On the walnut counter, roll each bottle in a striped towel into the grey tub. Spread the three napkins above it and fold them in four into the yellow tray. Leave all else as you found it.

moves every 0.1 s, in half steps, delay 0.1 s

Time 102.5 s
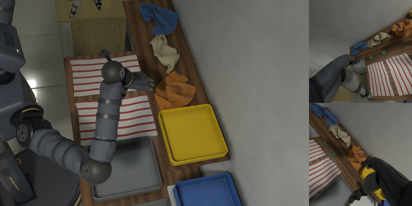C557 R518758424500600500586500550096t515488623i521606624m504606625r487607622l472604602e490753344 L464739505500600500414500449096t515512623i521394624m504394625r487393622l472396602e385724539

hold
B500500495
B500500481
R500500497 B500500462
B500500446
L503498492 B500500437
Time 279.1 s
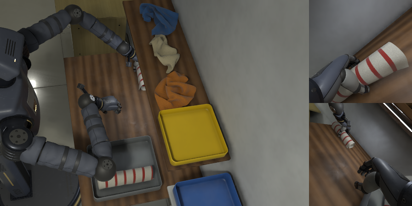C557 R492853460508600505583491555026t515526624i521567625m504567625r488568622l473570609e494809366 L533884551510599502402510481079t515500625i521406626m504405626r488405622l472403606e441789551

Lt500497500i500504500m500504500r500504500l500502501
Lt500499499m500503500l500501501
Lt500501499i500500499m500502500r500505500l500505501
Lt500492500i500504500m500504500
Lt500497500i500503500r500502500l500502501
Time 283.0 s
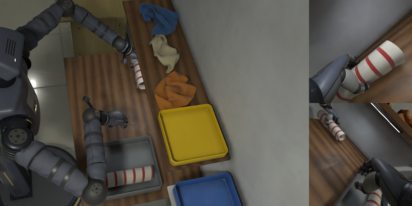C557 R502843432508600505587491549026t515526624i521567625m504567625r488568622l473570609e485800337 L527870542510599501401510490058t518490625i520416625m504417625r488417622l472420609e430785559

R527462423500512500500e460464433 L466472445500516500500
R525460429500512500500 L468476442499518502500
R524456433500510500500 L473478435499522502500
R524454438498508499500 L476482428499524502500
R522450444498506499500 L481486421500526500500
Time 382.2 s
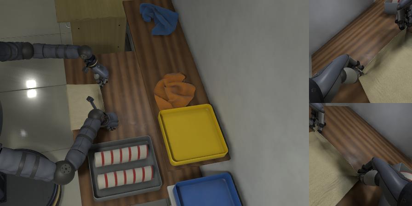C557 R490882456477597507585516550000t514550623i522556627m504554626r488546619l473549610e454819365 L475883517483597483401484505000t514443618i526445626m503448624r488453622l473450609e380842532

R544502510498500503500 L543502512502500504500
R543502509498500503500 L540504510
R538502509 L537502510500500503500
R530502507499500502500 L531502508
R524502505 L522500507502500501500
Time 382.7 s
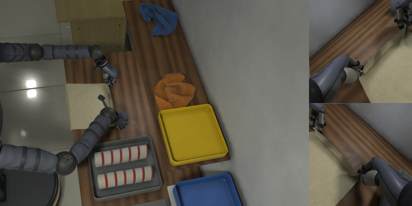C557 R501883459475597505584519550000t514550623i522556627m504554626r488546619l473549610e454818374 L486884519480596483402480506000t514443618i526445626m503448624r488453622l473450609e393838528

R516502502 L515500503
R509500502 L509500504
R506500499500500500500 L503500502500500500500
L500500500
hold
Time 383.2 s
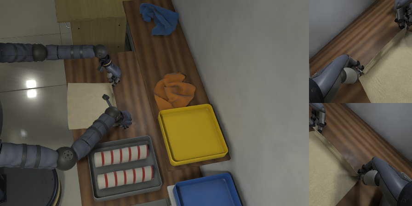C557 R505884460474596505584520550000t514550623i522556627m504554626r488546619l473549610e454817379 L490884520479596484402480506000t514443618i526445626m503448624r488453622l473450609e397836526

hold
R496492499 L496494499
R490486497 L490486497
R482474494 L481474496
R473462493501500498500e509482462 L470464493500500497500
R463446490502500497500e513474455 L460448490
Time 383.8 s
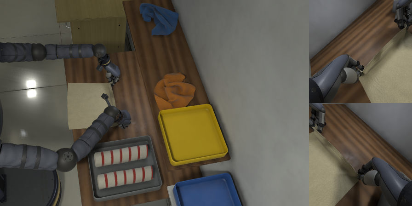C557 R503881460474596505584520550000t514550623i522556627m504554626r488546619l473549610e454816376 L488881520479596484402480506000t514443618i526445626m503448624r488453622l473450609e395836527

R454436488 L451438489500500497500
R447424488502500497500 L445426487499498494500
R442420487502500497500 L441422486
R441418486502500497500 L437422484498500496500
R439422485501500498500 L437424484498500496500
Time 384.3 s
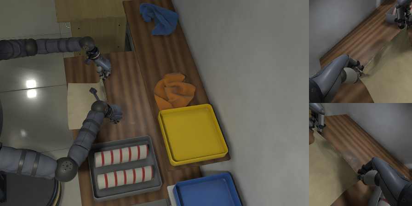C557 R489861457478597507585515550000t514550623i522556627m504554626r488546619l473549610e457808361 L474862516484597484401484505000t514443618i526445626m503448624r488453622l473450609e381836537

R439426485502500497500 L436428482498500496500
R437428484502500497500e503468472 L436428482498502496500
R437432484502498497500e503464472 L435432484497502498500
R435434484503498500500 L435434484497502498500
R435436484503498500500 L433436483497502498500
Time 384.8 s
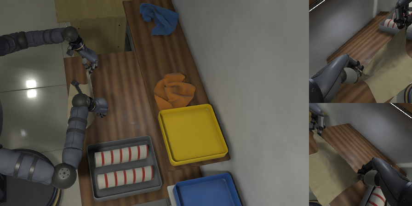C557 R473842452482598510585511551000t514550623i522556627m504554626r488546619l473549610e458800353 L457844512488598482401489505000t514443618i526445626m503448624r488453622l473450609e371832544

R435436484504498498500 L432438485498502496500
R435438484504496498500 L432440485498502496500
R437440484504496498500 L435442484495504496500
R440448483504496498500 L439448485495504496500
R442458484504496498500 L443458486498504496500
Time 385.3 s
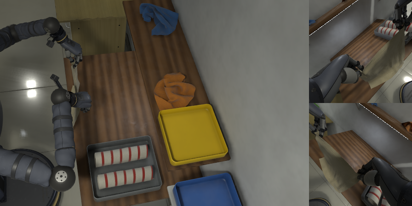C557 R456826448484598514584506553000t514550623i522556627m504554626r488546619l473549610e458794350 L440828508492598480400494508000t514443618i526445626m503448624r488453622l473450609e362827549

R448470486504496498500 L447470488498504496500
R452482487504496498500 L451482489495506496500
R458496489504494498500e498492493 L460498490495506496500
R466510492505494496500 L469512492496506495500
R475524494505496496500 L476524495498504493500
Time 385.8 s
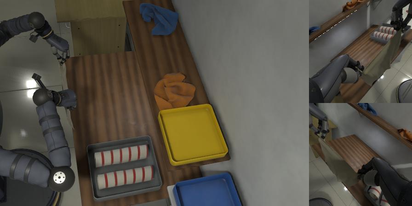C557 R443821445486598517582502557000t514550623i522556627m504555626r488546619l473549610e458792348 L428824505496598479401498512000t514443618i525445626m503448624r488453622l473450609e351828550

R482534494505496496500 L482534497498504493500
R489544494504496495500 L490544497496504495500
R492550497504498495500 L494552498496502495500e462548464
R497556498505500496500 L497558500498502493500e461548459
R500556497505500496500 L497560500e458542459
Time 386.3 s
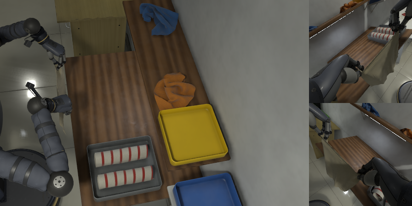C557 R439830444489597520581497559000t514550623i522555627m504555626r488546619l473549610e456799346 L424833504500597476401504514000t514443618i525445626m503448624r488453622l473450609e342836544

R501556498505500496500 L500558500499500494500
R504556501 L503556500
R509554502502500497500 L506554502500500497500
R516552502 L512552504
R522550504498500499500e492518491 L516548505
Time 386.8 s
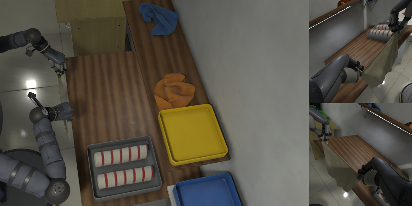C557 R440845444492597524580492559000t514550623i522555627m504555626r488546619l473549610e453809343 L425848504504597475401508515000t514443618i525445626m503448624r488453622l473450609e333845534

R525546506496500502500e497510498 L519544504500500503500
R528544509496500502500 L521542505502500504500
R533544509495500504500 L524542505504500505500
R534544508495500504500 L524540505504500505500
R534542508496502505500 L524540505504498505500
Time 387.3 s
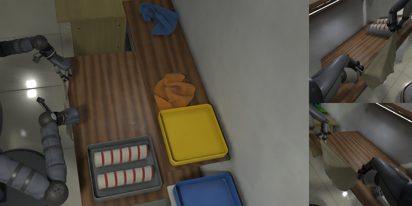C557 R448859446490598520580496559000t514550623i522555627m504555626r488546619l473549610e451814343 L431862506500597477401504515000t514443618i525445626m503448624r488453622l473450609e335848531

R534542508495502504500 L525538506504498505500
R534540508495502504500 L528538506504498505500
R534538511495504504500 L530536507502496507500
R537538510494504505500e506502519 L531532508502496507500
R537536510492506507500e508498523 L533530509504494508500
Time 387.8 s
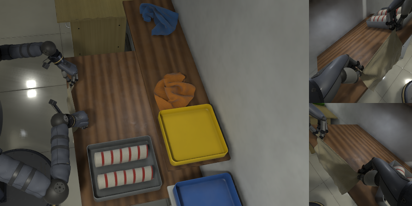C557 R457870449487598516582502557000t514550623i522556627m504555626r488546619l473549610e451817347 L438872507495598480401498513000t514443618i525445626m503448624r488453622l473450609e343850530

R538532509492506507500 L536528509504494508500
R538530509492506507500 L537526507503494510500
R540528510492506507500 L537524507504494511500
R542524511492506507500 L538522509504494511500
R542522511494506508500 L540518510503496510500
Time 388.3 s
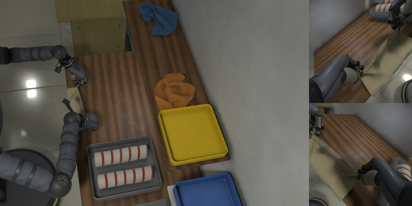C557 R467878451481598509584512553000t514550623i522556627m504554626r488546619l473549610e453817354 L447879509487598482401488507000t514443618i526445626m503448624r488453622l473450609e355852529

R542518511495504506500 L542514511501498508500
R543514509495502506500 L542512511501498508500
R544510510494500508500 L542508511501500508500
R546508512494498508500e509488534 L544506510501502508500
R545506513497498508500e509486534 L546506512501502508500
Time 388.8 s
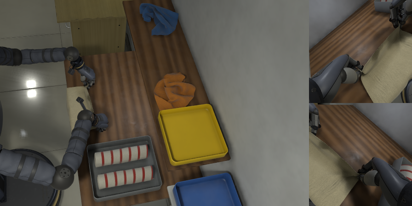C557 R477882453474597505584520550000t514550623i522556627m504554626r488546619l473549610e454817360 L457883512480596483402481506000t514443618i526445626m503448624r488453622l473450609e366851528

R546506512497498508500e505492534 L544506510500500510500
R544508510494498508500 L544504510500500510500
R543506509494498508500 L544504510501502508500
R542506511495500506500 L540506510501502508500
R540506510498500506500 L537506510501502508500
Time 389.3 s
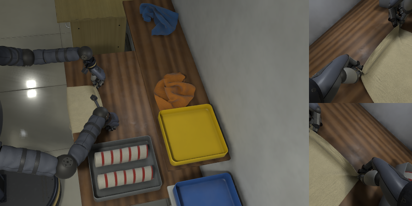C557 R490884457466594500581529551000t514550623i522556627m504555626r488546619l473549610e455815372 L470884515470594484405471507000t514443618i526445626m503448624r488453622l473450609e385846525

R531504508496500505500 L531504508501502506500
R524504505496500505500 L524502505500500503500
R518502503 L515502503500500503500
R509500502 L510500503
R504500501
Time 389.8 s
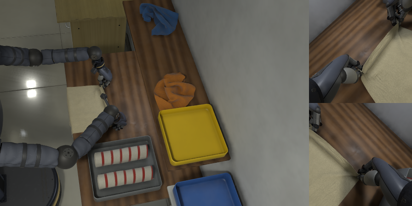C557 R497885458462593498580534550000t514550623i522556627m504555626r488546619l473549610e454815380 L476885517465592484406466508000t514443618i526445626m503448624r488453622l473450609e392842523

hold
hold
hold
hold
hold
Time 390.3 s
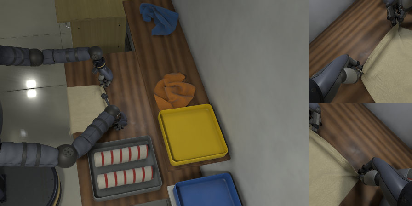C557 R497885459462593498580534550000t514550623i522556627m504555626r488546619l473549610e454815380 L477885517465593484406466508000t514443618i526445626m503448624r488453622l473450609e392842523

L499500502
hold
hold
hold
hold
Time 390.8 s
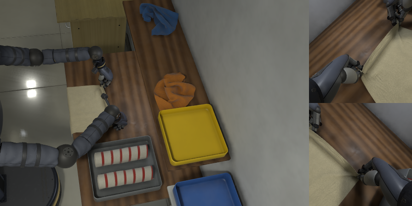C557 R497885459462593498580534550000t514550623i522556627m504555626r488546619l473549610e454815380 L476885517466593484406466508000t514443618i526445626m503448624r488453622l473450609e392842523

hold
hold
hold
hold
hold
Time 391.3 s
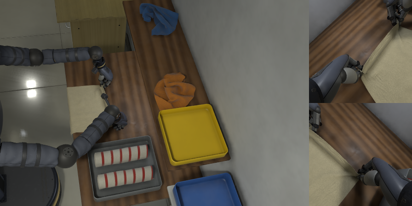C557 R497885459462593498580534550000t514550623i522556627m504555626r488546619l473549610e454815380 L476885517466593484406466508000t514443618i526445626m503448624r488453622l473450609e392842523

hold
hold
R501500498499498502500 L502500501
R503500500 L503500502500500503500
R508500503499500502500 L506500502
